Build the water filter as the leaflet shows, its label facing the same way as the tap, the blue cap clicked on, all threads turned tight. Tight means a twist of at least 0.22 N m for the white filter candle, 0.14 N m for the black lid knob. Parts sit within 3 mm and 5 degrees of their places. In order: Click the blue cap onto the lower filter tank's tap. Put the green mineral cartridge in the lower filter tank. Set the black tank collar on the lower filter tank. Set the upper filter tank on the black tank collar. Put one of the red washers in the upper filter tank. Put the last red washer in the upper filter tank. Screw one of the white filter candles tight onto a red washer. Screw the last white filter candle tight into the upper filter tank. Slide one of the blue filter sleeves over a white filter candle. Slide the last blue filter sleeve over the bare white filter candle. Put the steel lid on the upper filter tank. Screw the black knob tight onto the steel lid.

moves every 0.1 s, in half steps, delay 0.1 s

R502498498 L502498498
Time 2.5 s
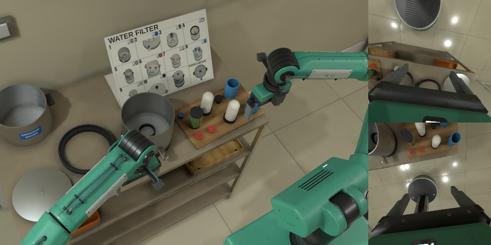C556 R586762437500600499586500551110e677720449 L491783381500600500414500449110e434739309

B501505495
B505517483
B510533468
B513544458
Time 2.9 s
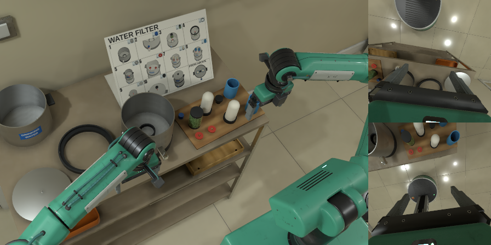C556 R587762437500600499588501548110e677720446 L490782384500600500412500452110e432739312

B514548455
B513544459
B510532469
R510500499 B505516484
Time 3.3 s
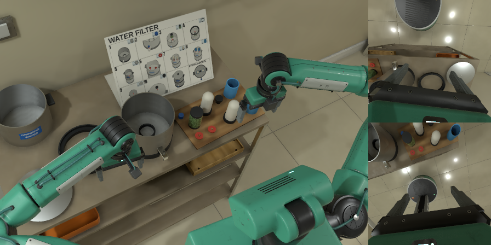C556 R580762433501600499593500538110e674720431 L478783391501600500407501462110e413739328

hold
hold
hold
hold
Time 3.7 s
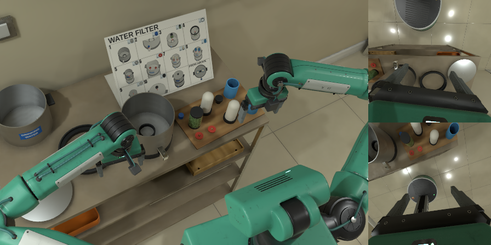C556 R582762432500600499594500535110e674721427 L479782394500600500406500465110e410739332

hold
hold
hold
hold
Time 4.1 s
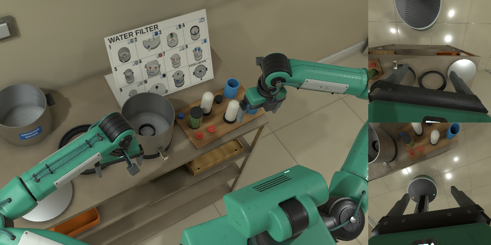C556 R581762432500600499594500535110e673720428 L477783393500600500406500465110e410739332

R489510513500498500460
R472524533500494500460
R454540554500490500460
R445548565500490500460
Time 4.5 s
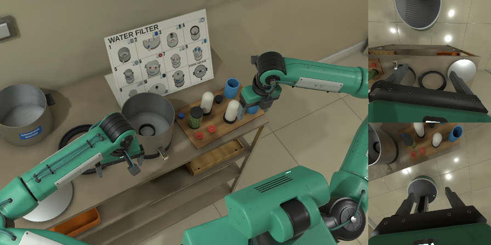C556 R577766437500600499593500538071e670721430 L478782393500600500406500465110e410739332

R440552570502490500500e436516536
R440554572502490500500e434518533
R440554572502490500500e434522531
R442556572502490500500e433526529
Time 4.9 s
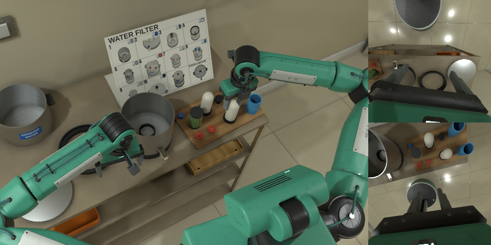C556 R566776450501600499590500544041e658725437 L478783394500600500406500465110e410739332

R442560570502490502500e433530527
R443564568502492502500
R443566564502492500500
R443570561502490500500
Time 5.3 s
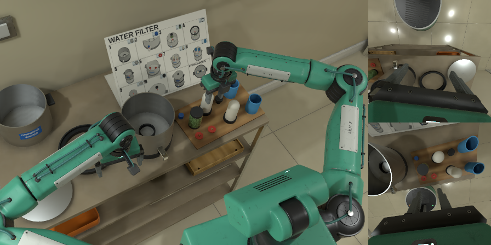C556 R551791467500600499586500551041e644731443 L478782393500600500406500465110e410739332

R448576555502490500500
R451582549502490502500
R455588542502490502500
R458594536502490500500
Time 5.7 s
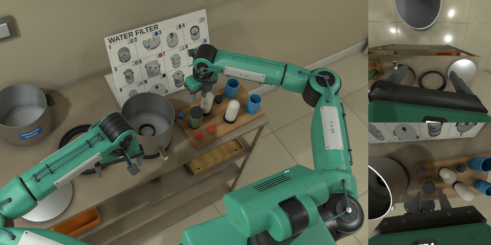C556 R540807478500600499582500557041e629740446 L477783393500600500406500465110e410739332

R461596528502490500500
R466594521502490500500
R474578513502492502500
R483556508502494502500e464528496
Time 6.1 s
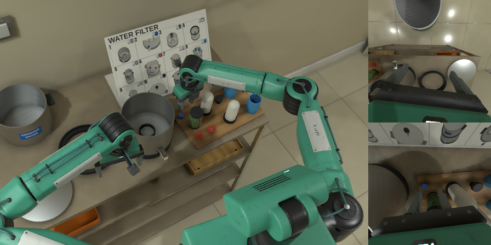C556 R531828484501600499578500563041e616752446 L477783393500600500406500465110e410739332

R494528503e478512498
Re490506499
hold
R502498500
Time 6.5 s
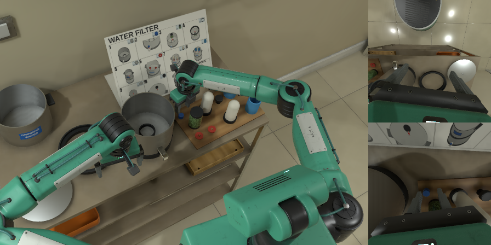C556 R530833485500600500577500564041e612756446 L477783393500600500406500465110e410739332

R502498500
R502502496
R500514482
R499530470
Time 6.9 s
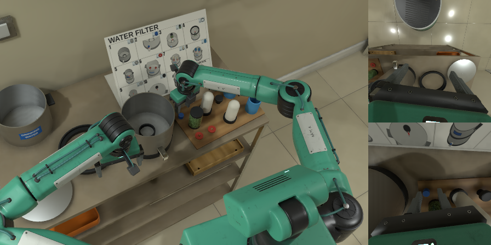C556 R530834484500600500577500564041e612756446 L477782393500600500406500465110e410739332

R498534476
R501528490
R502514498
R502504498
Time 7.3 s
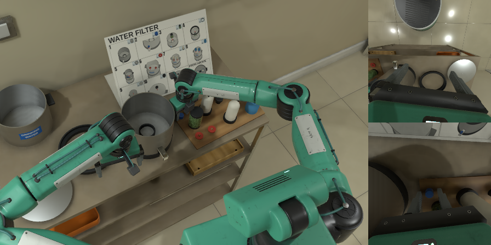C556 R529841481500600500577500564041e612759446 L477782393500600500406500465110e410739332

hold
R502498498502500500460
hold
hold
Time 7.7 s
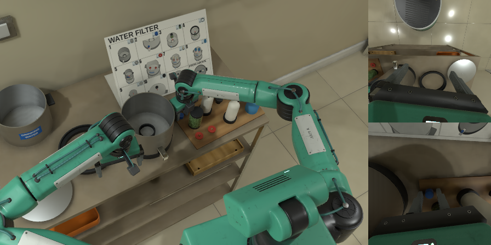C556 R529841481500600500577500564035e612759446 L477783393500600500406500465110e410739332

hold
hold
hold
hold
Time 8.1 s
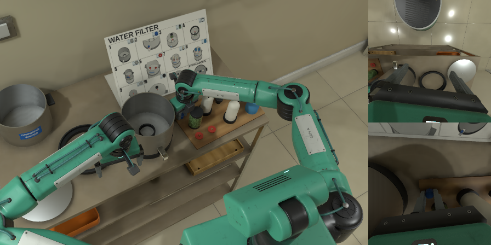C556 R529841481500600501577500564021e613759446 L477783393500600500406500465110e410739332

hold
R502496498
hold
R502496496
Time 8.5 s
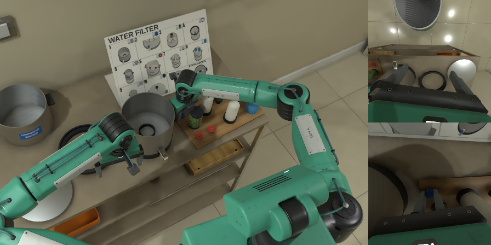C556 R529841481500600501577500564021e613759446 L477783393500600500406500465110e410739332

hold
hold
R502480500
R502460498
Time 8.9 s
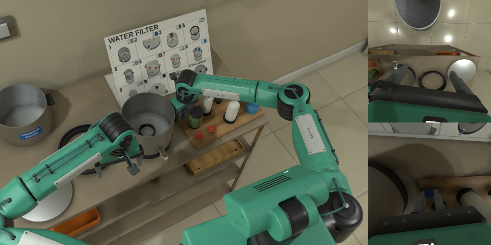C556 R529841480500600501577500564021e613759446 L477782393500600500406500465110e410739332

R502434498
R500416496
R501402492
R499394488498502500500
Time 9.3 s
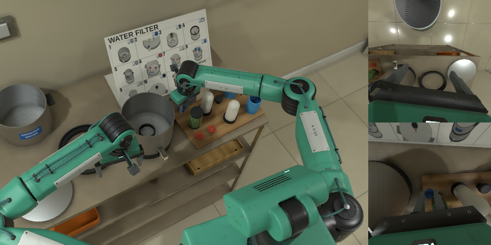C556 R529828480500600501577500564021e615753446 L477783393500600500406500465110e410739332

R498392484
R494394477500502500500
R493396469500502500500
R490400459500502500500
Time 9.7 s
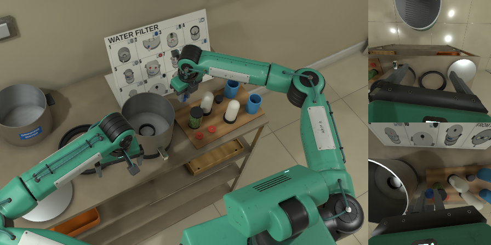C556 R528806477500600501577500563021e617742446 L477783393500600500406500465110e410739332

R484414444500504500500e493452493
R477434427498504500500e487458493
R473464415498504500500
R469492406500504500500
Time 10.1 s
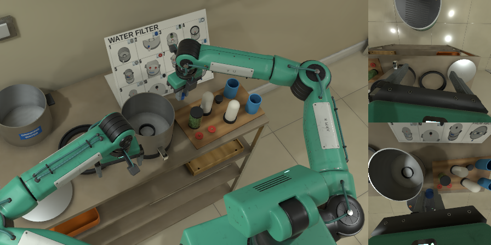C556 R524787464500600500579500561021e616731445 L477783393500600500406500465110e410739332

R472518403500504500500
R474534405500504502500
R475544409498504502500
R476544417498504500500
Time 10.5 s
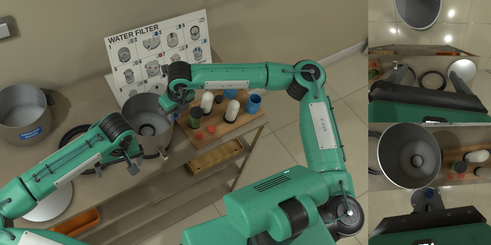C556 R518792444500600501581500559021e612731444 L477783393500600500406500465110e410739332

R481544432500506500500
R485546450500508500500
R491558471500510500500e478522500
R494566483500510502500e480528500
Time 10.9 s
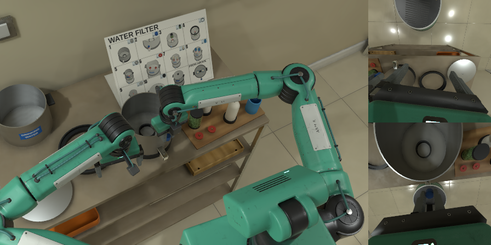C556 R514802431501600500584499554021e606735444 L477782393500600500406500465110e410739332

R497558494500508502500e490534503
R500542496e492526501
R502520498500502500500e494512499
Re496508500
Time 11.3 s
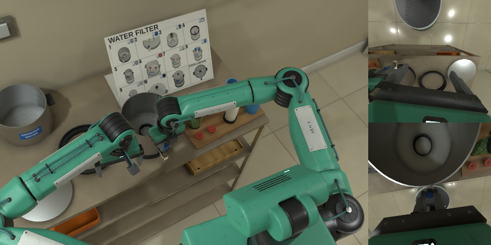C556 R513814429500600500586500550021e604740444 L477783393500600500406500465110e410739332

R502496500
hold
hold
hold
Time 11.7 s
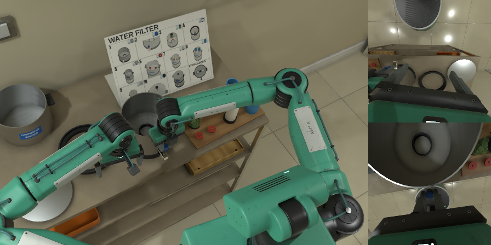C556 R513814429500600500587500550021e603740444 L477783393500600500406500465110e410739332

R506518499
R510538501
R510540501
R506530501
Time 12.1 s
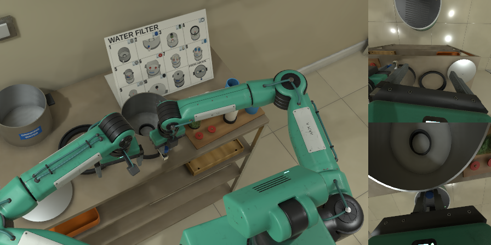C556 R514819430500600500587500550021e604743445 L477783393500600500406500465110e410739332

R504524498
R502520498
R502512498
hold
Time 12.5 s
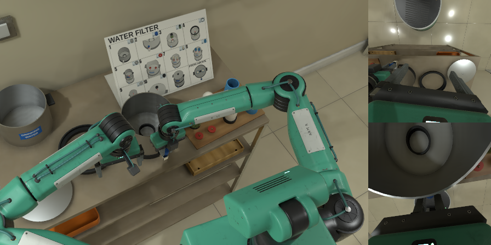C556 R514823430500600500587500550021e604746445 L477782393500600500406500465110e410739332

hold
R502512498500500500500
hold
R502510498
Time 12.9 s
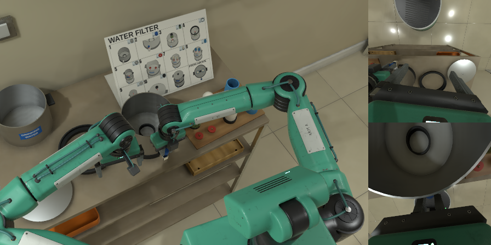C556 R514823430500600500587500550021e604746445 L477783393500600500406500465110e410739332

R502502498
R502494498
R502492500
hold
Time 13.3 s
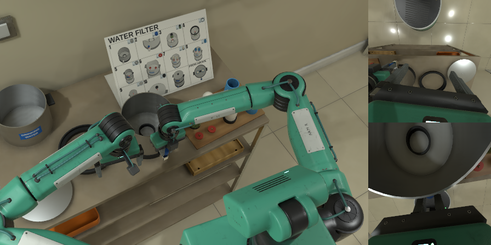C556 R514822430500600500587500550021e604746445 L477783394500600500406500465110e410739332

R502500500
R502506498
R502510498
R502510498
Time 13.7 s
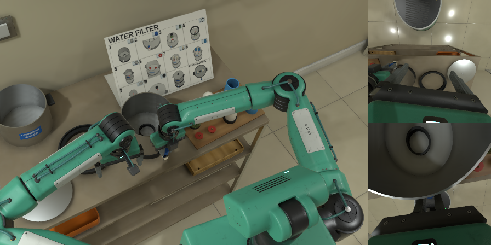C556 R514823430500600500587500550021e604746445 L477782393500600500406500465110e410739332

hold
hold
R502502500
R502494498
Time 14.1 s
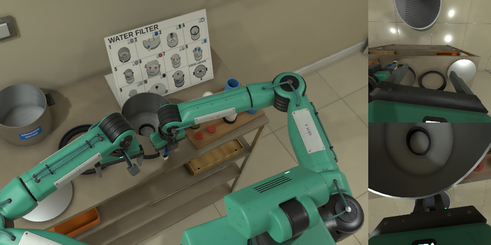C556 R514823430500600500587500550021e604746445 L477782393500600500406500465110e410739332

R502492496
R505494494
R505500494
R504506498
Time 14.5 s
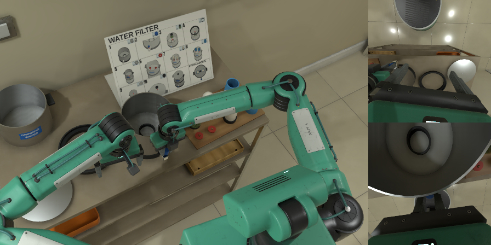C556 R514822429500600500587500550021e604745445 L477783393500600500406500465110e410739332

R502510500
R502510500
hold
hold
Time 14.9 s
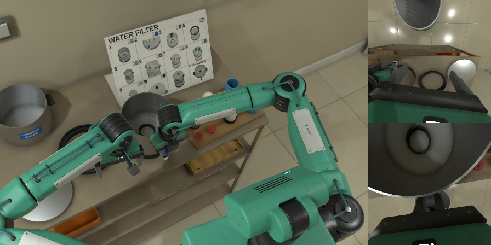C556 R514823429500600501587500550021e604746445 L478782393500600500406500465110e410739332

R502508502
R500504504
hold
R500504500
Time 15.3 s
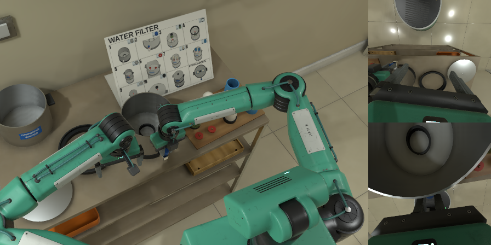C556 R514823430500600500587500550021e604746445 L477783393500600500406500465110e410739332

R500504498
R500504496
R502504496
R503504494
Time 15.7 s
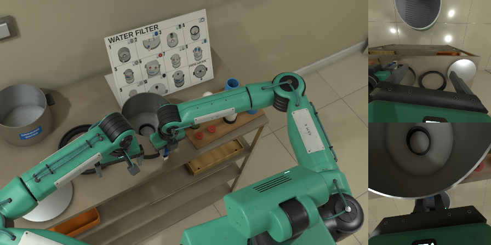C556 R514823430500600501587500550021e603746445 L477782393500600500406500465110e410739332

R505504494
R507504495
R506504497
hold
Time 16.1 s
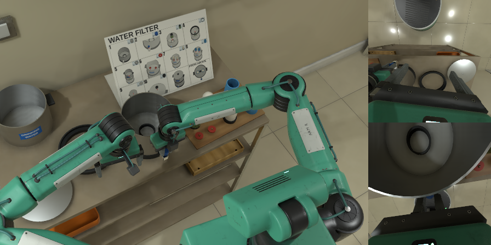C556 R514823429500600501587500550021e604746445 L477783393500600500406500465110e410739332

hold
R506504499
R506504501
hold
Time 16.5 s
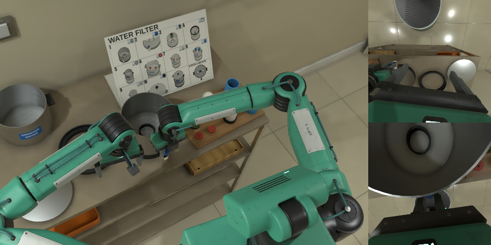C556 R514823429500600501587500550021e604746445 L477782393500600500406500465110e410739332

R506504503
R504504504
R502504504
R500504502
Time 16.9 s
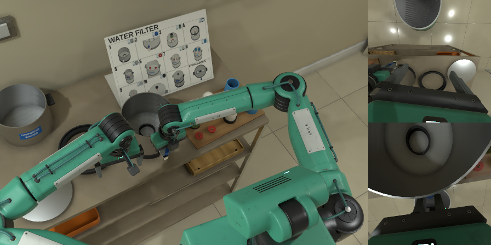C556 R514823430500600500587500550021e604746445 L477782393500600500406500465110e410739332

hold
R500504500
hold
R500504500
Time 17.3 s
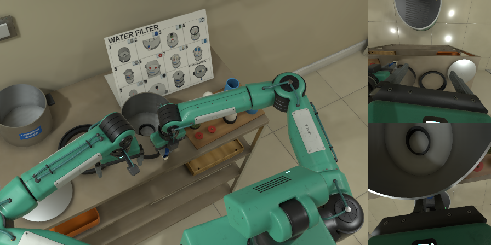C556 R514823430500600500587500550021e604746445 L477782393500600500406500465110e410739332

hold
hold
hold
R500504502
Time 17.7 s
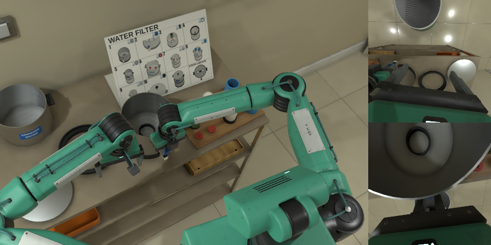C556 R514823430500600500587500550021e604746445 L477782393500600500406500465110e410739332

R498504500
R498504498
R499504494
R501504492
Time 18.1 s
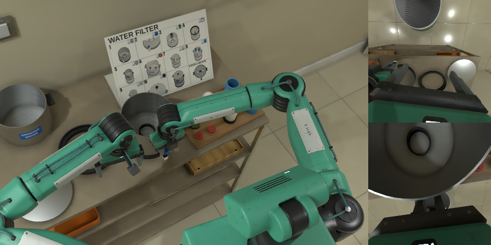C556 R514823430500600500587500550021e603746445 L477782393500600500406500465110e410739332

R503504492
R507504493
R509504493
R509504495
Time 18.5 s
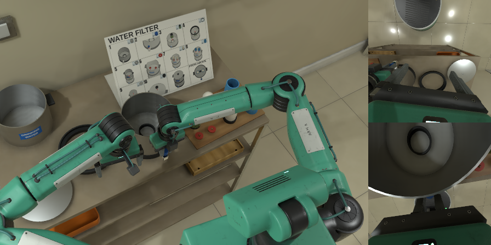C556 R514823429500600501587500550021e604746445 L477783393500600500406500465110e410739332

hold
R506504499
hold
hold
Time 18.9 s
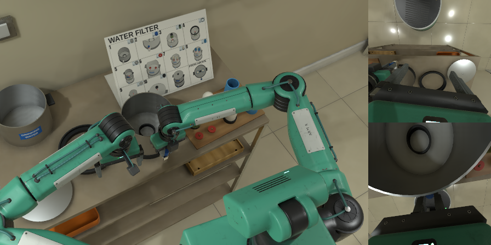C556 R514823429500600501587500550021e604746445 L477782393500600500406500465110e410739332

R506504501
R508504503
R508504505
R505504507
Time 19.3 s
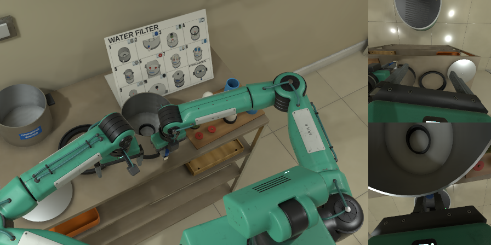C556 R514823429500600500587500550021e604746445 L477782393500600500406500465110e410739332

R501504506
R500504504
R498504502
R498504502
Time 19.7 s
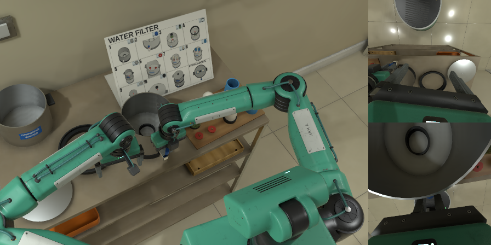C556 R515823430500600500587500550021e604746445 L478782393500600500406500465110e410739332

R498504500
hold
hold
hold
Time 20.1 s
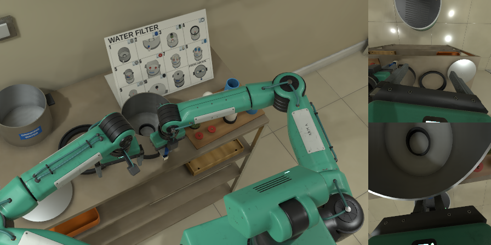C556 R514823430500600500587500550021e604746445 L477782393500600500406500465110e410739332

R500484500
R500464498
R502452496
R507458493
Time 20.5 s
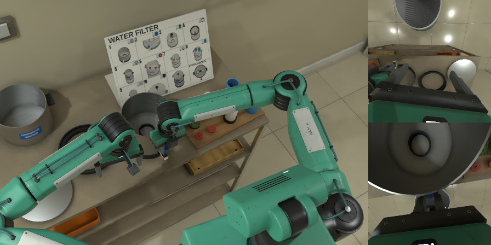C556 R514818430500600500587500550021e604744445 L477783393500600500406500465110e410739332

R507474495
hold
hold
hold
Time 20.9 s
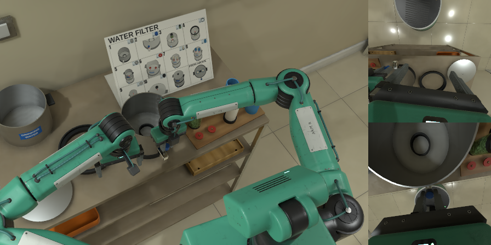C556 R514814430500600500587500550021e605741445 L477782393500600500406500465110e410739332

hold
hold
hold
hold
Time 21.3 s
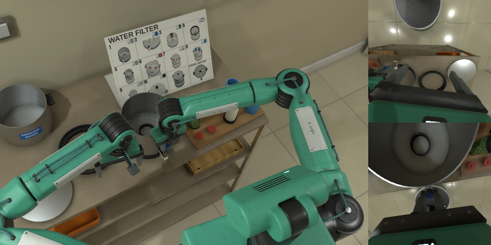C556 R514814430500600500587500550021e605741445 L477782393500600500406500465110e410739332

hold
R500520496
R498538496
R498540496e488516499
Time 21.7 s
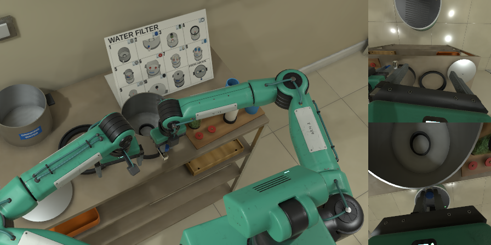C556 R514817429500600500587500550021e605742445 L477782393500600500406500465110e410739332

R500528498e492512499
R502522496
R502520496
R502512498
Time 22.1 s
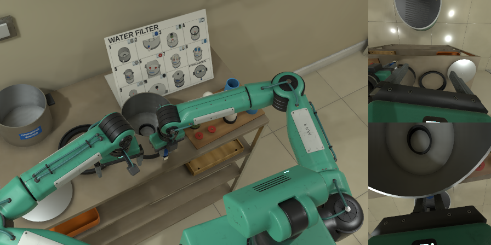C556 R514823429500600500587500550021e603745445 L477782393500600500406500465110e410739332

hold
hold
hold
R502502500
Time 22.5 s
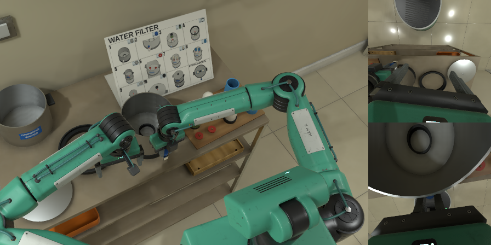C556 R514823429500600500587500550021e603746445 L477782393500600500406500465110e410739332

R502492500
hold
R502492500
R500500500
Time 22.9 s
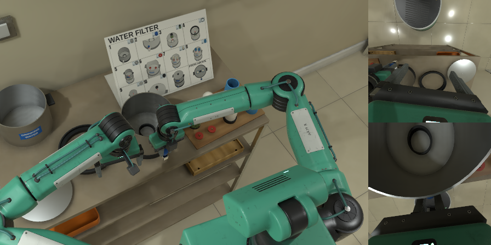C556 R513823429500600500587500550021e603746445 L477783393500600500406500465110e410739332

R500504500
R502508498
R502510500
R502508500
